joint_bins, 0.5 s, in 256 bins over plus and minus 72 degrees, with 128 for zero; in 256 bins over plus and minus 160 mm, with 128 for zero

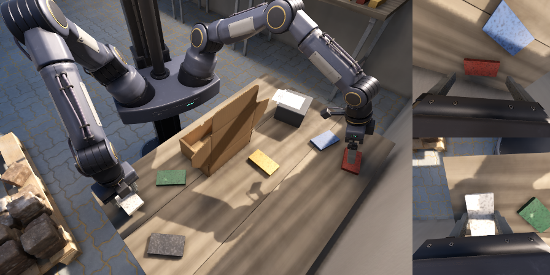R joints 0 36 -13 95 -17 47 -19, 492 -289 47, 0 0 -100, -35 94 0, 54. L joints 13 54 -12 51 -19 50 24, 671 452 75, 28 20 -94, -58 81 0, 110. Torso joints 528. Base. Camera 863 -184 706, -56 26 -79, 43 90 -1

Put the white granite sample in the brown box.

99 120 130 137 127 137 159 104 128 128 128 128 128 128 128 255 128 128 128 128
